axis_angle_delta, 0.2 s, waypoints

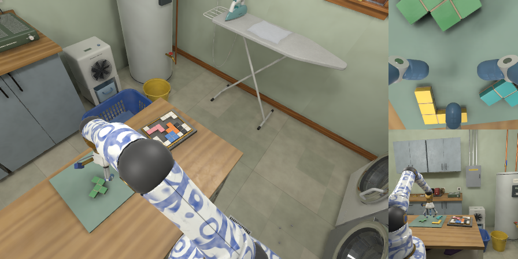R 595 1 56, -1 1 -100, 72 -69 -1, 54, tips 0 -35 136, 30 17 136, -30 18 136. Base. Camera 175 130 805, 32 -52 -79, -78 -62 9

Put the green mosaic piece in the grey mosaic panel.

position: -0.1 5.0 -1.0; rotation: 0.17 0.21 -0.96 3.0; gripper: 5.4; thumb: 0.0 0.0 0.0; index: 0.0 0.0 0.0; middle: -0.1 0.0 -0.1
base: 0.0 0.0 0.0
